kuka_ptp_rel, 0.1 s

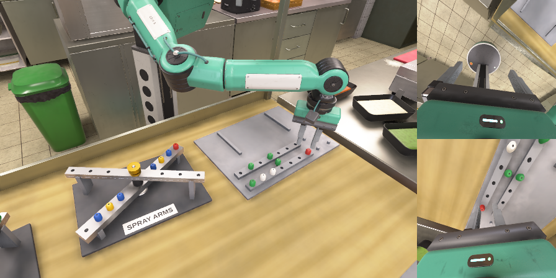R joints 68 27 -61 58 -116 94 -77, 759 -280 74, 0 0 -100, -98 -21 0, 28. L joints 111 24 -81 123 -65 94 -79, 371 27 353, 1 0 -100, 0 -100 0, 110. Torso joints 712. Base. Camera 823 -899 549, -42 64 -65, 83 56 1

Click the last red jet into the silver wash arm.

R: PTP_REL {A1 0.07, A2 -0.98, A3 -0.25, A4 -1.39, A5 -0.23, A6 -0.61, A7 -0.25}
